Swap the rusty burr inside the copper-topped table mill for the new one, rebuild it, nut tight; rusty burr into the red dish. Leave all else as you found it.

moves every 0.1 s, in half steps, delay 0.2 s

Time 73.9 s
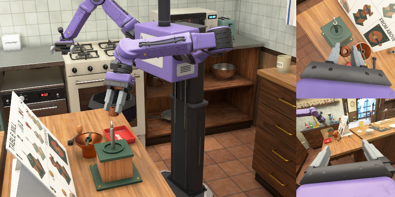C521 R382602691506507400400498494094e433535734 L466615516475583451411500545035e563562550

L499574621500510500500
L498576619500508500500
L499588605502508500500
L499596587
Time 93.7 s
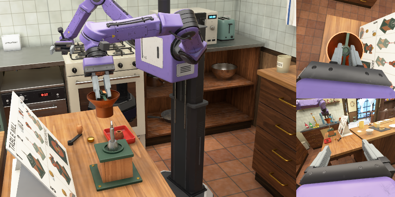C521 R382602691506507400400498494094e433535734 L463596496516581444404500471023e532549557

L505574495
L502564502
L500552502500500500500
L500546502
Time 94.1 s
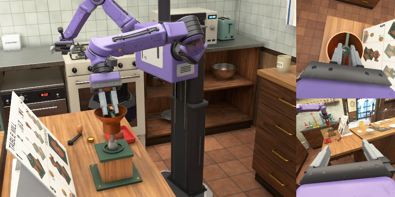C521 R382602691506507400400498494094e433535734 L468608490517581444405500470023e535554554

L500530500
hold
L500504502
hold
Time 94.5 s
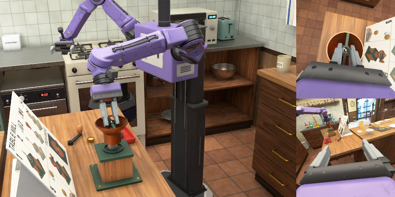C521 R382602691506507400400498494094e433535734 L467616490517581444405500470023e534557552

L500498502
hold
L500500500
L500506502
L500514502
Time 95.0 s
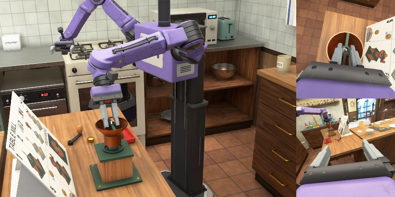C521 R382602691506507400400498494094e433535734 L467617490517581444405500470023e534557552

L500520502
L500524500
L500526500
L500522502
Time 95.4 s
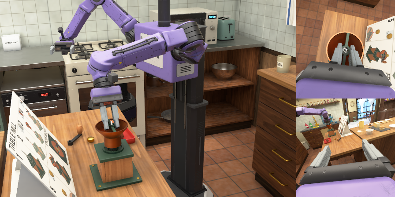C521 R382602691506507400400498494094e433535734 L467619490517581444405500470023e534558552

L500512502
hold
hold
L500502500500500500512
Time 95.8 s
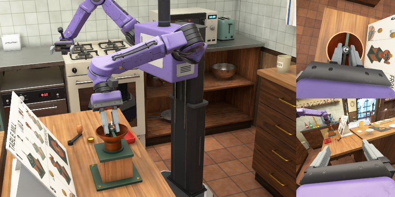C521 R382602691506507400400498494094e433535734 L467623490517581444405500470023e534560551

hold
hold
hold
L500494502
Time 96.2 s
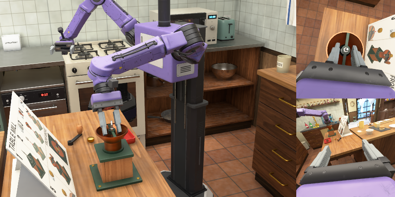C521 R382602691506507400400498494094e433535734 L467623490517581444405500470035e534560551

L500472504
L495446511
L481422528502506500500
L462414549502512500500
L439436576502520500500
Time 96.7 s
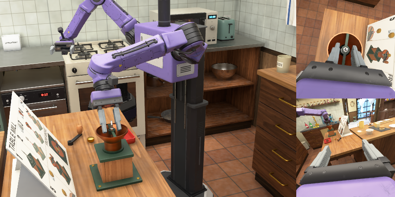C521 R382602691506507400400498494094e433535734 L467619490517581444405500470035e534558552

L417468595502528500500
L404494606504532500500
L399508609504536500500e452484522
L399520609506536499500
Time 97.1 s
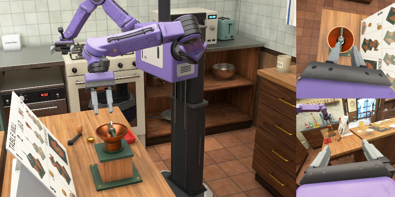C521 R382602691506507400400498494094e433535734 L459608501512582443402500480035e532553555

L402530609504536500500
L406548606504534501500
L412566601504532501500
L418586591504528501500
